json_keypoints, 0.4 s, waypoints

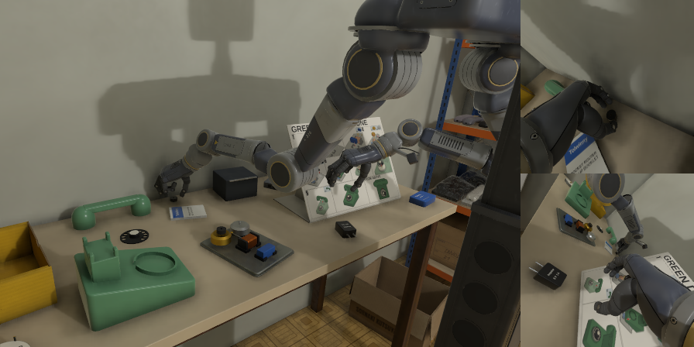R 330 -41 113, 30 20 -93, 36 88 30, 63, tips 14 7 125, 24 85 125, 6 86 126, -9 40 66, -21 39 59. L 692 335 31, 24 -9 -97, -58 -81 -7, 35, tips 15 -23 124, 24 -72 125, 6 -72 125, -10 -40 66, -21 -39 59. Base. Camera -301 748 489, 75 -57 -34, -59 -81 5
{"right": {"points": [294.8, -65.1, 224.9, 315.4, -77.6, 100.2, 345.5, -4.5, 125.5], "thumb": [14.5, 7.5, 124.5], "index": [23.8, 85.2, 125.3], "middle": [6.2, 85.6, 125.6], "ring": [-9.5, 40.3, 66.2], "little": [-21.4, 38.9, 59.3]}, "left": {"points": [663.1, 346.2, 147.3, 676.1, 313.0, 29.5, 707.9, 357.4, 33.2], "thumb": [14.9, -22.6, 123.9], "index": [23.8, -72.3, 125.3], "middle": [5.9, -72.3, 125.2], "ring": [-9.9, -40.3, 65.9], "little": [-21.1, -39.4, 59.4]}, "base": [0.0, 0.0, 0.000]}

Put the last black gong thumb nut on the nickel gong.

{"right": {"points": [294.8, -64.9, 224.9, 315.4, -77.7, 100.2, 345.6, -4.2, 125.6], "thumb": [14.5, 7.4, 124.5], "index": [23.8, 86.2, 125.3], "middle": [6.1, 85.8, 125.6], "ring": [-9.5, 40.3, 66.3], "little": [-20.7, 39.5, 59.6]}, "left": {"points": [663.3, 347.1, 132.1, 676.5, 314.0, 14.3, 708.2, 358.2, 18.1], "thumb": [15.1, -21.8, 123.8], "index": [23.8, -71.6, 125.3], "middle": [5.9, -71.6, 125.2], "ring": [-10.0, -40.3, 65.7], "little": [-21.1, -38.4, 59.4]}}
